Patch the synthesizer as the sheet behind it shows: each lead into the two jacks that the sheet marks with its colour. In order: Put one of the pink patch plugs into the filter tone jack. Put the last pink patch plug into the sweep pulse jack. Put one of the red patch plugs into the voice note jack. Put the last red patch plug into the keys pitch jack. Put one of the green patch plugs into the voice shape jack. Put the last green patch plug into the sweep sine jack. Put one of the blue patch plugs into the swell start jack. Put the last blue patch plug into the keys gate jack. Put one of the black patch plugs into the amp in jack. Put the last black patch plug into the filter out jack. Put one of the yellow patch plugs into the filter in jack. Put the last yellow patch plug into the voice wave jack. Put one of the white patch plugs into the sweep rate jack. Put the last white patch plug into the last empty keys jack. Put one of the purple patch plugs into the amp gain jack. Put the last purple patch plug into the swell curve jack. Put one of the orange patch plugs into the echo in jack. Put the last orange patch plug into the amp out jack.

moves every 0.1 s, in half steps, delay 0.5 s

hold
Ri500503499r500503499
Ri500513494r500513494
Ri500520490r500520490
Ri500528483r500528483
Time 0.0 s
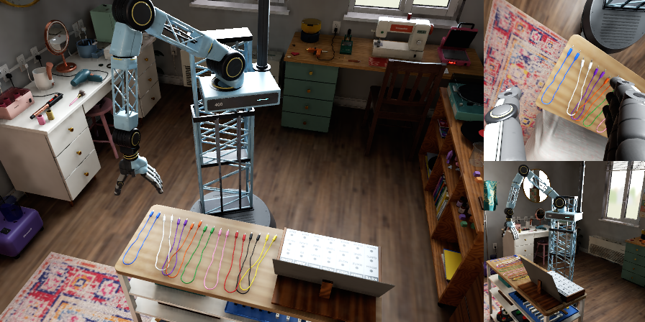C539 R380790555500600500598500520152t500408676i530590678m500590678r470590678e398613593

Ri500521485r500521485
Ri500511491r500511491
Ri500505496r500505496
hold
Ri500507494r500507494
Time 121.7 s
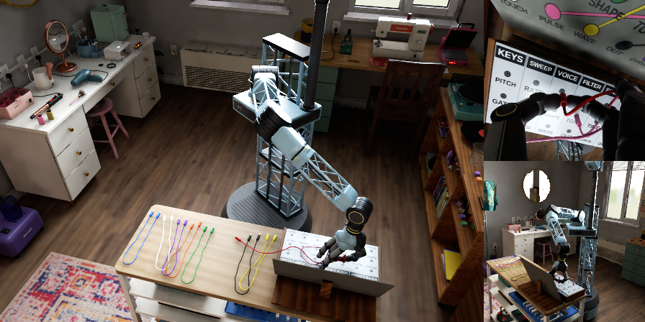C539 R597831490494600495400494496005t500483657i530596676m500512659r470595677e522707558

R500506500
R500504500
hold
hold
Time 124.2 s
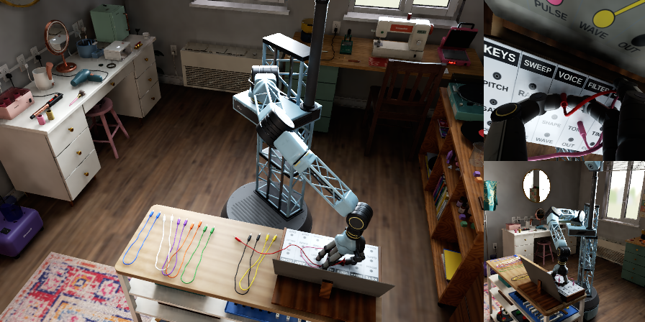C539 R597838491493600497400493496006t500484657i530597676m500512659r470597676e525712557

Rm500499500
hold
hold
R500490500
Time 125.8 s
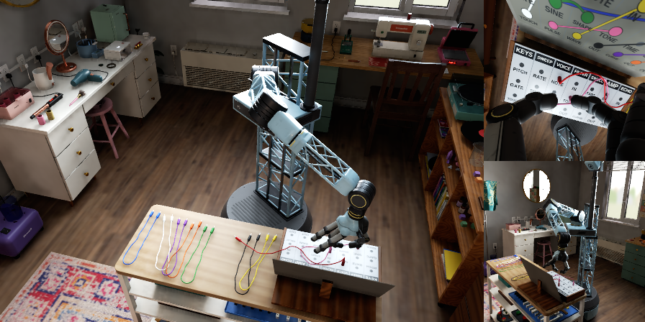C539 R594809492494600496400494495021t500477657i530625657m500521660r470624657e516692561

R375500549501480502500
R375500549503480501500
R375502549503480503500
R377500548501480504500
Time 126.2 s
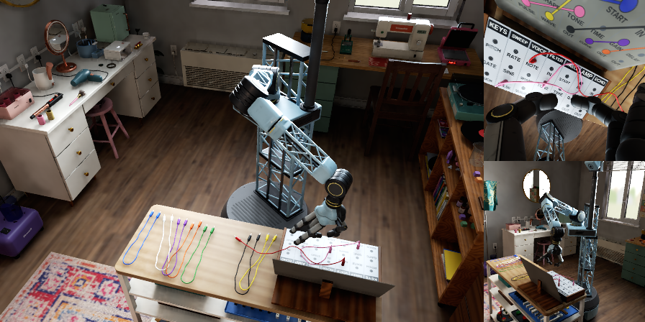C539 R568805502493600495402492481021t500477657i530625657m500521660r470624657e491678570

R378500550501480504500
R375500549501480504500
R379506547501478502500
R390524543501478502500
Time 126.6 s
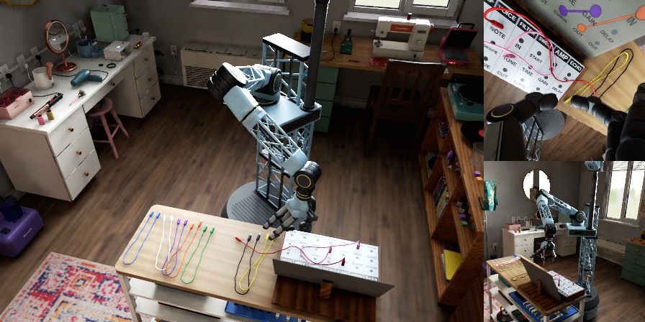C539 R545805511493600494406491467021t500477657i530625657m500521660r470624657e476673578

R405548538499480504500
R425580529499480504500
R442604523501480502500
R452610519501482502500
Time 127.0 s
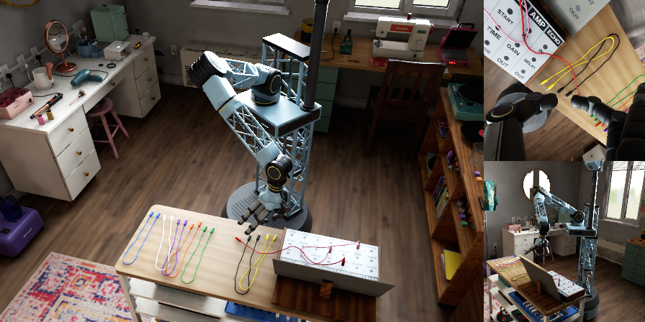C539 R515805523491599493413489451021t500477657i530625657m500521660r470624657e453666595

R459598517499484503500
R474566511499488503500
R486534507498494501500
R494512502498498501500
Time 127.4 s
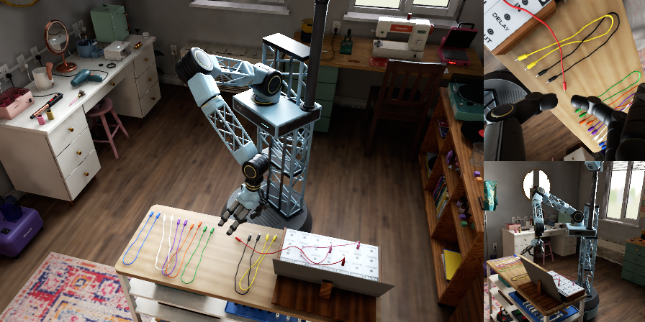C539 R498815530491599491421487439021t500477657i530625657m500521660r470624657e445670599

hold
hold
hold
R500506500
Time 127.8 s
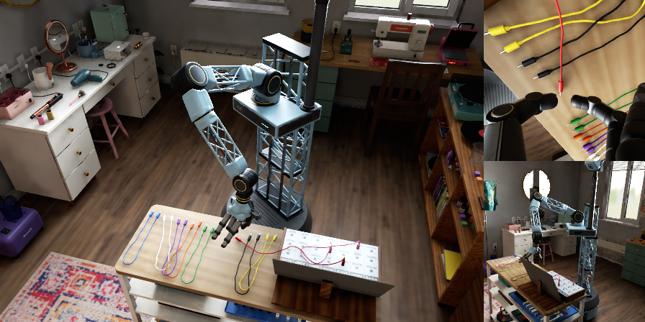C539 R489835534491599491429487430021t500477657i530625657m500521660r470624657e440682597

R501516502
R501534502500502500500
R501548502500504500500
R498548501
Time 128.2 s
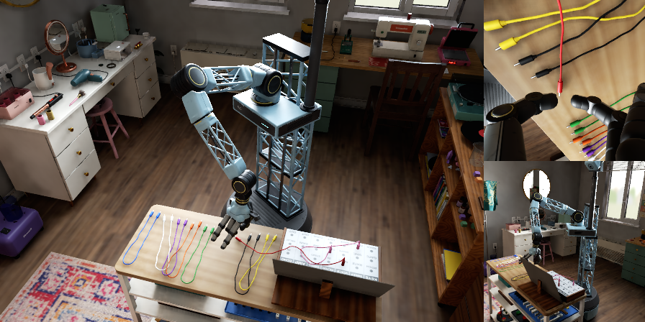C539 R488837534491599490430486430021t500477657i530625657m500521660r470624657e440683597

R500540500500502500500
R501530502
R501524502
R500516500
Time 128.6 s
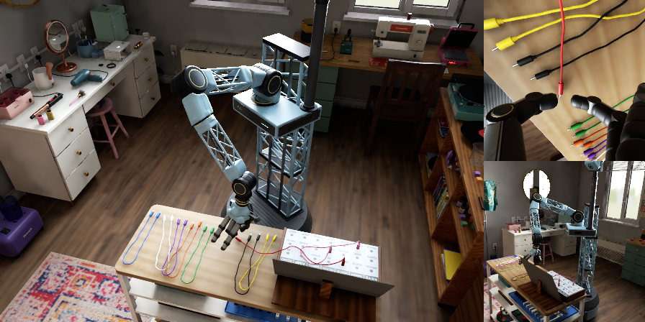C539 R488841534491599490430486430021t500477657i530625657m500521660r470624657e440686595

R500508500
hold
hold
Rt500501501m500498500
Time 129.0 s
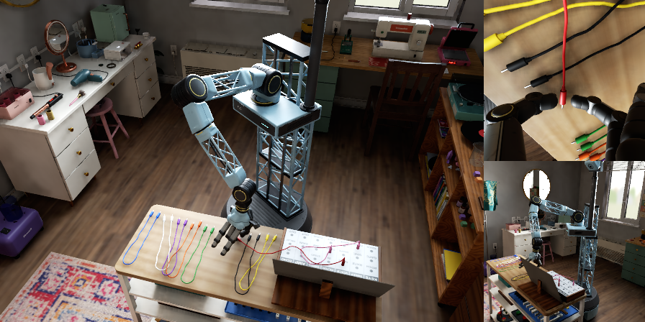C539 R488850534490599491429487431021t500477657i530625657m500521660r470624657e440693592

Rt500504500m500495500
hold
Rt500504500m500495500
Rt500503500m500495500
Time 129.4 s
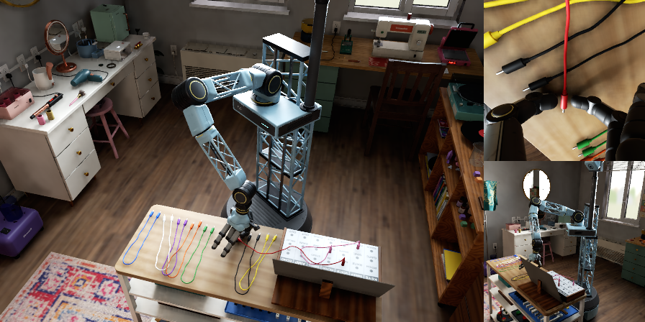C539 R488852534490599490429486431020t500477657i530625657m500521660r470624657e441695591

Rt500503500m500495500
Rt500504500m500495500
Rt500504500m500500499
Rt500501498i500499501m500496497r500498501
Rt500501498i500497503m500495496r500495505
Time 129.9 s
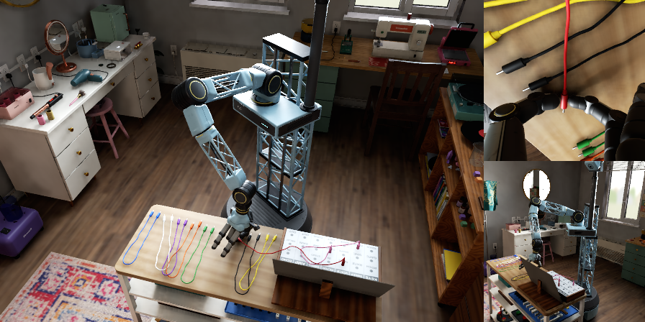C539 R488852534490599490429486431012t500481657i530625657m500516660r470624657e441695591

Rt500501498i500496504m500493497r500495505
R500492500t500502499i500496504m500495498r500494505
R500480500m500496499r500497502
R500460500t500503499i500498502r500499501
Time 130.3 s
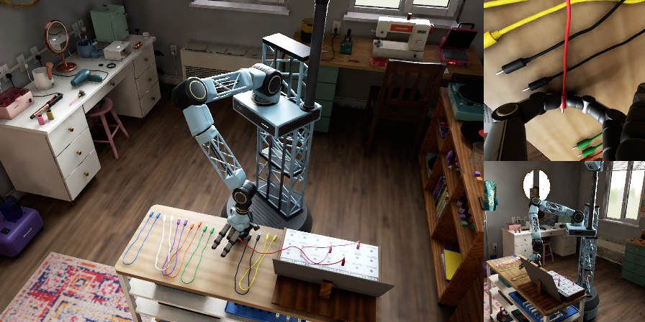C539 R488852534490599490429486431006t500483658i530625657m500513661r470624657e441695591

R500446500r500496502
R500454500r500496503
R500472500
R500488500
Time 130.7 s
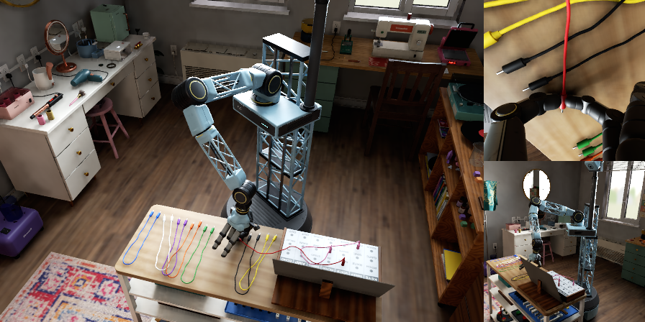C539 R488851534490599490429486431005t500483657i530621661m500511659r470619662e441694591

Rt500503499m500495498r500498501
Rt500504498i500499500m500494497r500496502
Ri500499501m500493497r500496503
Rt500505497m500492496r500497502
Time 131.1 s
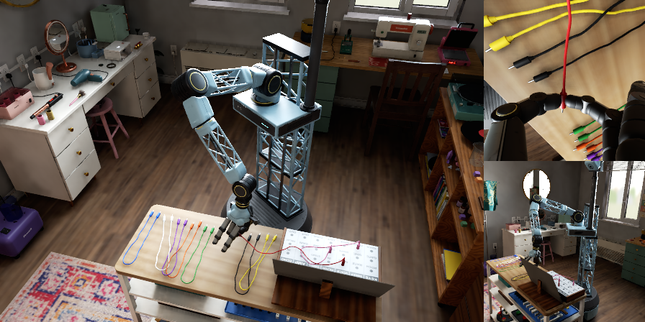C539 R488842534490599490429486431005t500483657i530618663m500511660r470614665e441686594

Rm500491496r500499501e514486493
Rt500506497i500502498m500491495e534470483
Rt500507497m500490495r500501499e547462477
Rm500489494e551460477
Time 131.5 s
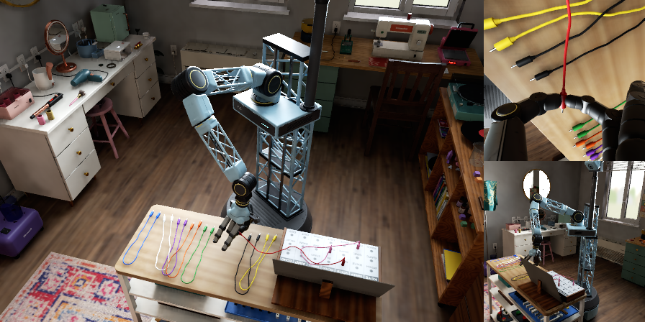C539 R488841534490599490429486431004t500483658i530616664m500511660r470612666e441685595

Rt500508496m500488493e551466477
Re552466479
Rt500509495i500504497m500486492r500499501e553466481
Re553472481
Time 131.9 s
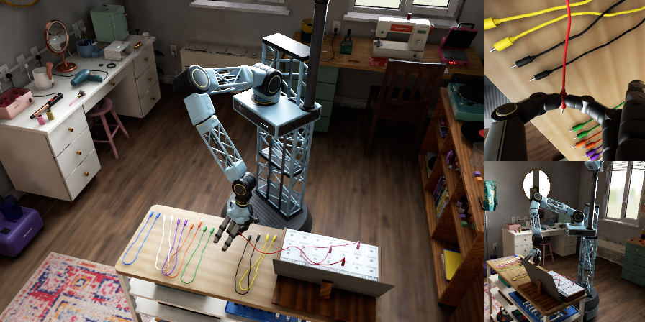C539 R488841534490599490429486431004t500483658i530615665m500511660r470610668e444682593

R501500502m500485491r500498502e553474481
Re553476481
Rt500510494i500502498m500483490r500497502e553478483
Re552482484
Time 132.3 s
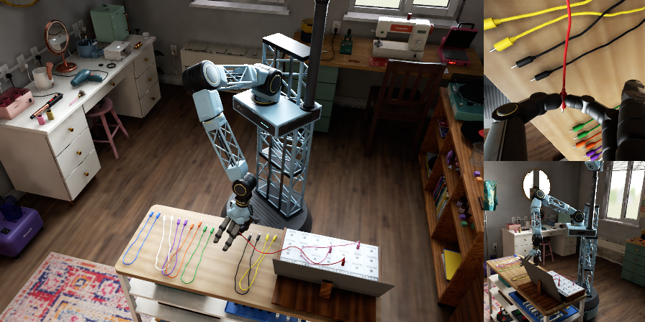C539 R488841534490599490428486431004t500484658i530611668m500511660r470611667e455674588

Rt500511493i500502499m500482489e550484484
Re548484487
Rt500512493i500503498m500481488r500498501e548488487
Rm500480487r500497501e547490488
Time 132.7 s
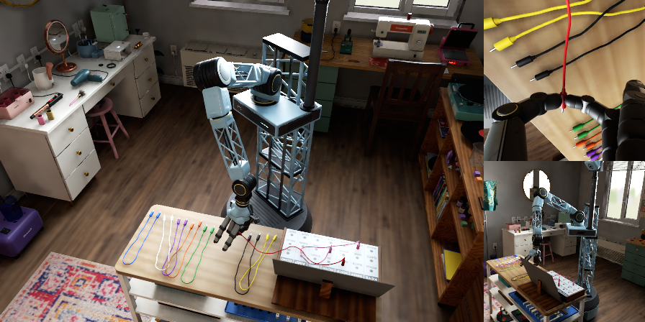C539 R488841534490599490429486431004t500484658i530613667m500511660r470609669e466669584

Rt500513492i500499500r500497501e543490489
R500498500i500498501m500479486r500497501e537490491
R500486500497502499500e518484502
R500472500494504494500t500514491i500494504m500477485r500498502e498472518
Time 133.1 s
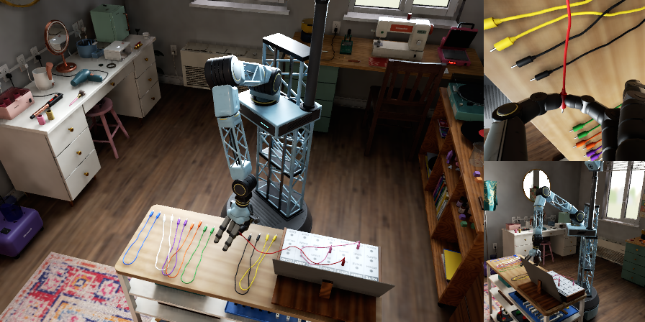C539 R488841534490599490428486432004t500484658i530612667m500511660r470607670e477665581

R497444503486508484500e483448542
R500422506478512474500t500515491i500494504m500476484r500497502e486428556
R513422506473514471500e522430545
R525436504471516472500t500516490i500497501m500475482e548446527
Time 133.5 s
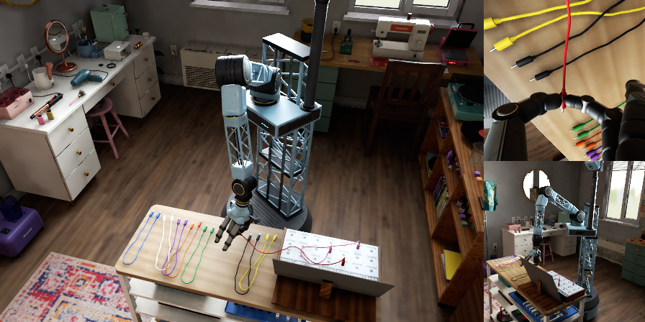C539 R488841534490599490429486431004t500484658i530612667m500511660r470603672e486663579

R541456502471514472500i500498501m500474481r500497501e557468510
R553474500469514473500t500517489i500497501e558492490
R564490501467514473500i500495502m500473480r500497501
R574498499465516472500
